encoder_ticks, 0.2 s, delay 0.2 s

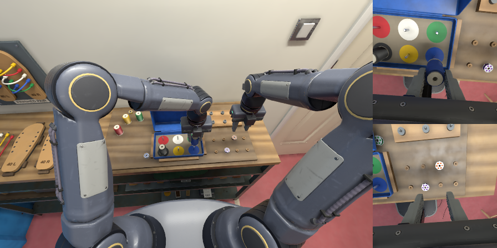R joints -21 19 -26 108 -15 53 5, 418 -252 165, 0 0 -100, 0 -100 0, 40. L joints -31 47 12 94 -29 57 60, 406 -68 126, 0 0 -100, 0 -100 0, 33. Torso joints 551. Base. Head -4 53. Camera 46 -6 716, 59 -4 -80, -7 -100 0
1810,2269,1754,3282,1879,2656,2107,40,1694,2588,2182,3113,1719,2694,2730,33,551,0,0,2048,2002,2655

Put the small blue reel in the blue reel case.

1810,2269,1754,3282,1879,2656,2107,40,1697,2628,2163,3130,1701,2636,2741,0,551,0,0,2048,2003,2655
